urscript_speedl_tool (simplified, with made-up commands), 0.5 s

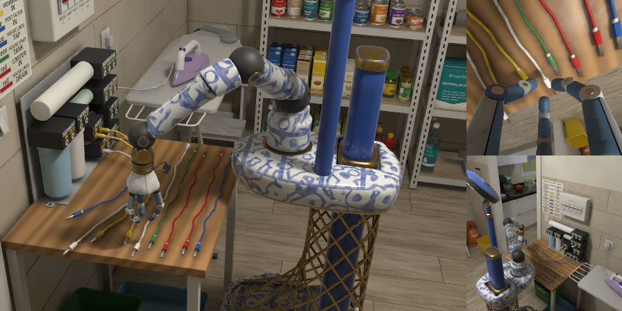R -208 979 1419, -1 100 1, 34 2 -94, 24, tips 0 -20 147, 17 10 147, -18 10 147. Base. Camera 1075, 2 48 88, 100 -4 0

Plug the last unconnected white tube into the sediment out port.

speedl(in_tool([-0.002, 0.008, 0.013, 0.00, 0.00, -0.01]), a=5)
rq_move(212)
set_thumb([0.000, 0.000, 0.000])
set_index([0.000, 0.000, 0.000])
set_middle([0.000, 0.000, 0.000])
set_base([0.000, 0.000, 0.000])
